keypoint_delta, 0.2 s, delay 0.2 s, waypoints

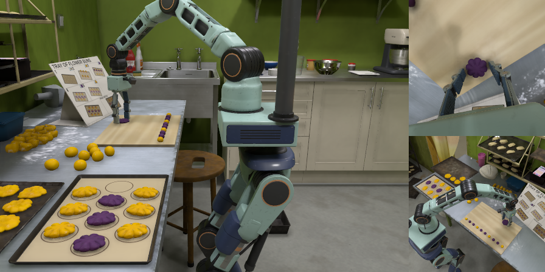R -359 383 1524, 0 100 0, -36 0 -93, 69. Base. Camera 419, 0 29 96, 100 -1 0

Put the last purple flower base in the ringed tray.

R500503499490501476509501527 B500501500
